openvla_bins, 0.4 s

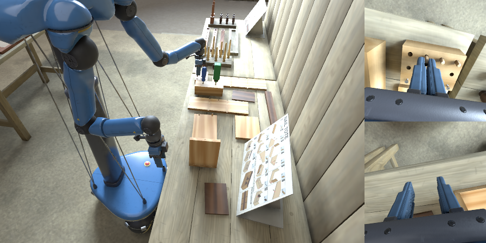R -97 178 1072, 12 74 67, 17 -68 72, 41. L 116 -348 1685, 0 72 69, 13 -69 72, 6. Base. Camera 993, -1 -72 -69

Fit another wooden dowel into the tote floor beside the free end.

128 128 128 128 128 128 112 145 100 104 149 141 111 0 128 128 128
